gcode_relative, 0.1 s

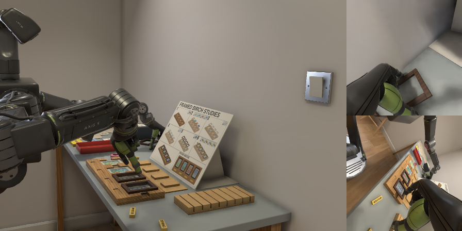R 319 -325 165, 42 4 -91, -9 100 0, 47, tips 15 4 125, 15 90 126, 6 43 74, -10 41 66, -21 39 60. L 705 362 16, 1 -1 -100, -100 9 -1, 62, tips 15 6 125, 15 -97 126, 6 -43 74, -10 -40 66, -21 -39 59. Base. Camera 19 -1223 461, 42 89 -16, 91 -42 3

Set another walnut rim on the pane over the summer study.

T2 G91 G1 X0.0 Y0.0 Z0.0 A0.0 B0.0 C0.0 S60.2
T2 M100 (thumb) 0.0 -2.5 0.0
T2 M100 (index) 0.1 2.3 0.1
